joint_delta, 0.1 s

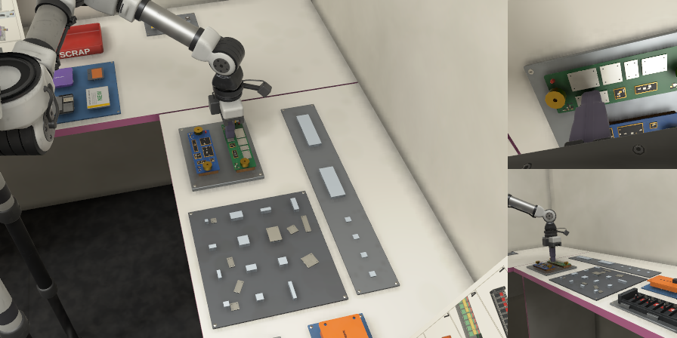R joints -73 105 111 112 83 66 -31, 662 161 31, 0 0 -100, -8 -100 0, 0. Torso joints 663. Base. Camera 389 -861 1018, 21 65 -73, 95 -31 0

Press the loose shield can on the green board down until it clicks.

R502495507499508494498501 T499 B500500500
